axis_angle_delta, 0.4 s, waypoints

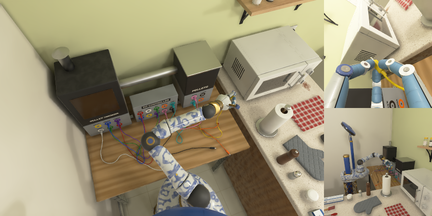R 488 -403 330, 33 -86 -39, -14 36 -92, 10, tips 0 -16 147, 11 3 146, -11 3 146. Base. Camera 9 180 1335, 47 -15 -87, -32 -95 -1

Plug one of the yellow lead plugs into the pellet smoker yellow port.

position: -0.3 2.2 10.0; rotation: -0.92 -0.36 0.15 8.0; gripper: 0.0; thumb: 0.0 0.0 0.0; index: -1.6 -0.2 -0.8; middle: 1.7 -0.2 -0.8
